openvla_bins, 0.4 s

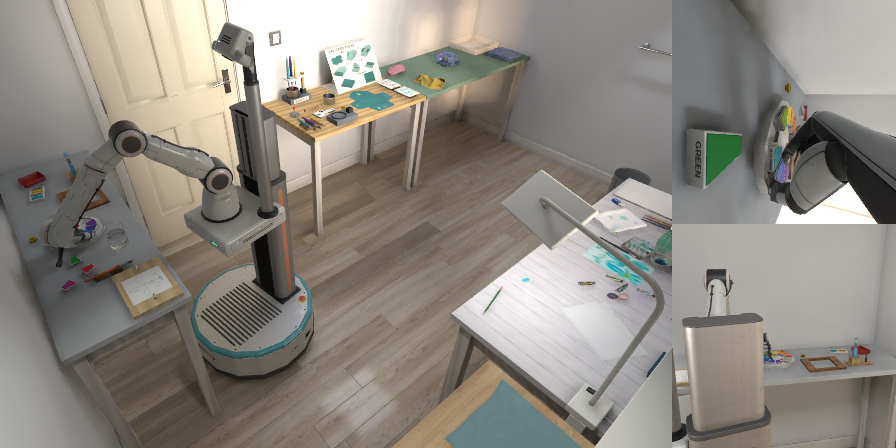R -1025 36 1779, 24 5 97, -94 -23 25, 23, tips 21 35 176, 21 94 178, 9 64 90, -15 61 80, -32 59 73. Base. Camera 1196, 0 -77 -64

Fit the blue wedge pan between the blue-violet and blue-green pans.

128 129 129 129 128 128 46 128 122 129 128 134 129 128 128 128 128 127 128 128 128 128 128 128 128
